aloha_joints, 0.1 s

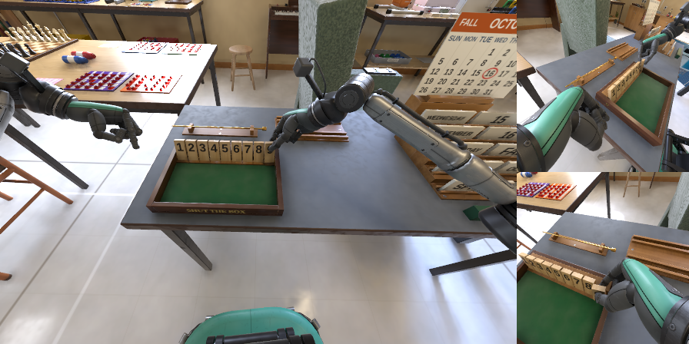R joints 73 49 -52 107 74 -68 65, 570 -82 69, -24 60 -76, 95 0 -30, 1, tips 15 35 124, 16 57 125, 6 45 63, -10 42 56, -22 41 51. L joints 68 42 -21 66 97 -102 -10, 573 273 84, -53 -48 -70, -75 64 13, 0, tips 21 -44 81, 18 -48 125, 6 -43 74, -10 -40 66, -22 -39 60. Torso joints 115. Base. Head -5 33. Camera 220 -8 387, 63 -7 -77, -8 -100 3
[1.182, 0.730, -0.359, 1.146, 1.689, -1.773, -0.176, 0.00, 0.021, -0.044, 0.081, 0.018, -0.048, 0.125, 0.006, -0.043, 0.074, -0.010, -0.040, 0.066, -0.022, -0.039, 0.060, 1.282, 0.862, -0.908, 1.869, 1.292, -1.186, 1.142, 0.01, 0.015, 0.035, 0.124, 0.016, 0.057, 0.125, 0.006, 0.045, 0.063, -0.010, 0.042, 0.056, -0.022, 0.041, 0.051, 0.115, 0.000, 0.000, 0.000, -0.086, 0.574]

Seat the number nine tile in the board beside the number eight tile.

[1.182, 0.730, -0.359, 1.145, 1.689, -1.774, -0.177, 0.00, 0.021, -0.044, 0.081, 0.017, -0.048, 0.124, 0.006, -0.043, 0.074, -0.010, -0.040, 0.066, -0.022, -0.039, 0.060, 1.275, 0.861, -0.908, 1.858, 1.290, -1.171, 1.129, 0.00, 0.016, 0.046, 0.120, 0.018, 0.046, 0.121, 0.006, 0.044, 0.064, -0.010, 0.043, 0.056, -0.022, 0.041, 0.051, 0.115, 0.000, 0.000, 0.000, -0.085, 0.574]
